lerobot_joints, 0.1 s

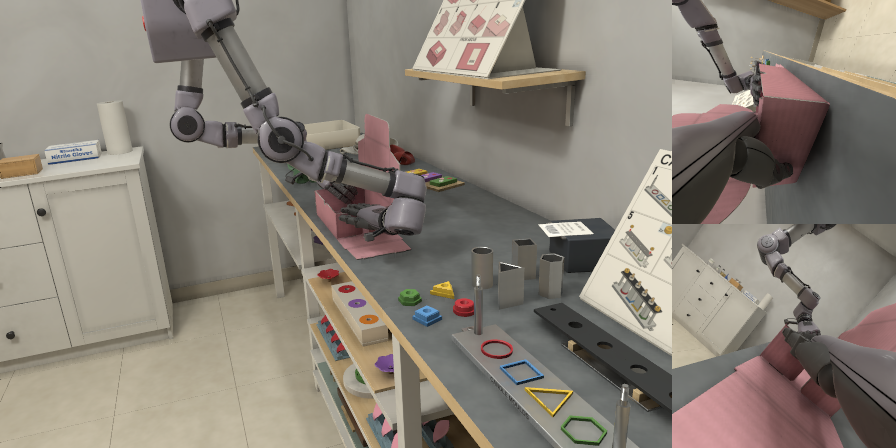R joints 15 10 53 72 -99 -119, 352 -164 797, -11 51 -85, -22 83 52, 30, tips 56 104 74, 30 144 96, 5 153 102, -20 145 98, -44 121 86. L joints -21 -8 104 47 -52 -126, 373 106 834, 69 -3 -72, -4 100 -9, 8, tips 15 -47 123, 23 -70 124, 5 -70 126, -13 -71 121, -33 -73 109. Torso joints 598. Base. Camera 49 -1466 1318, 17 93 -33, 98 -21 -8
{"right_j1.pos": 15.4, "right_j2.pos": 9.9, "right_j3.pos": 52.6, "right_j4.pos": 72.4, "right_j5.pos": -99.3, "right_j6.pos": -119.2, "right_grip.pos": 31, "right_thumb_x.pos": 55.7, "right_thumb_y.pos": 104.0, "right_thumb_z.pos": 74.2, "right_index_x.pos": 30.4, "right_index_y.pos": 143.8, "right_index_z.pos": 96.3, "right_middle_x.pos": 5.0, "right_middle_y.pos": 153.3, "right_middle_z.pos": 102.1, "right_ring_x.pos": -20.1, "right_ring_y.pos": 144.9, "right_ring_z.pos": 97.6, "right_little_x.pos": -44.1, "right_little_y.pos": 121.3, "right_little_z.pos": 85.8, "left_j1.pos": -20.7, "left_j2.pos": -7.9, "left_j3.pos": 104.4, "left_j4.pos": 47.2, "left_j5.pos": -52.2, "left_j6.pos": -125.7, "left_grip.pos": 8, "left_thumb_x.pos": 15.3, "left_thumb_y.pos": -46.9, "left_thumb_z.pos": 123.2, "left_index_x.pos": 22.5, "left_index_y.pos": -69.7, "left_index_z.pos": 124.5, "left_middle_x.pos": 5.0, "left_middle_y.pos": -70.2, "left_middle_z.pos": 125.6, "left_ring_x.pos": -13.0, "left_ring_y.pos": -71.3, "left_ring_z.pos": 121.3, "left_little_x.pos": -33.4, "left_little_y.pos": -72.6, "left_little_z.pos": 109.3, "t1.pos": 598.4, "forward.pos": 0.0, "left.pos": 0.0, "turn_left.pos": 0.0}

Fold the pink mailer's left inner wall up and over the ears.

{"right_j1.pos": 15.2, "right_j2.pos": 9.5, "right_j3.pos": 52.5, "right_j4.pos": 71.0, "right_j5.pos": -98.5, "right_j6.pos": -119.1, "right_grip.pos": 28, "right_thumb_x.pos": 55.7, "right_thumb_y.pos": 104.0, "right_thumb_z.pos": 74.1, "right_index_x.pos": 29.5, "right_index_y.pos": 137.0, "right_index_z.pos": 103.9, "right_middle_x.pos": 5.0, "right_middle_y.pos": 153.4, "right_middle_z.pos": 102.0, "right_ring_x.pos": -20.1, "right_ring_y.pos": 145.3, "right_ring_z.pos": 96.8, "right_little_x.pos": -43.4, "right_little_y.pos": 119.8, "right_little_z.pos": 87.7, "left_j1.pos": -20.8, "left_j2.pos": -8.1, "left_j3.pos": 104.2, "left_j4.pos": 48.4, "left_j5.pos": -52.1, "left_j6.pos": -126.2, "left_grip.pos": 0, "left_thumb_x.pos": 15.2, "left_thumb_y.pos": -48.3, "left_thumb_z.pos": 122.5, "left_index_x.pos": 22.4, "left_index_y.pos": -69.1, "left_index_z.pos": 124.2, "left_middle_x.pos": 5.0, "left_middle_y.pos": -69.6, "left_middle_z.pos": 125.3, "left_ring_x.pos": -12.9, "left_ring_y.pos": -71.3, "left_ring_z.pos": 121.2, "left_little_x.pos": -33.4, "left_little_y.pos": -71.6, "left_little_z.pos": 109.3, "t1.pos": 597.8, "forward.pos": 0.0, "left.pos": -0.1, "turn_left.pos": 0.0}
